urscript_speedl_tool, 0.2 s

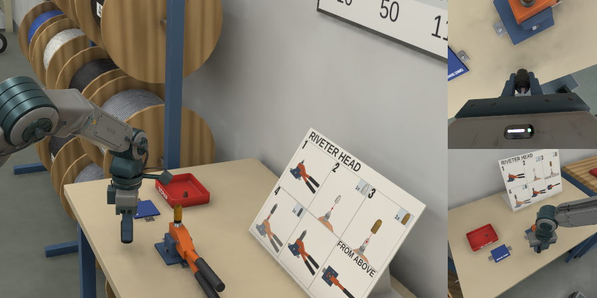R -179 804 1338, 0 100 0, 8 0 -100, 26. Camera 1703, 2 40 92, 100 -6 0

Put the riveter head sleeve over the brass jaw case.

speedl(in_tool([0.056, 0.009, -0.213, 0.00, 0.01, 0.11]), a=5)
rq_move(255)
